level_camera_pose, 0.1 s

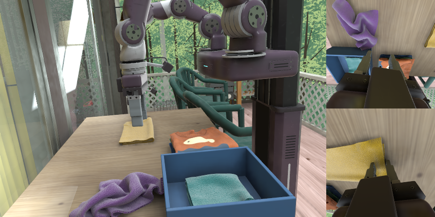R -144 356 1151, 2 98 -20, -8 20 98, 31. L -79 196 653, 1 100 0, 10 0 99, 52. Base. Camera 373, -2 26 97, 100 8 0
R464589538502598480492520598031 L480549413501600500510500599052 B500500500

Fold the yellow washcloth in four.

R464589537502598480492520598026
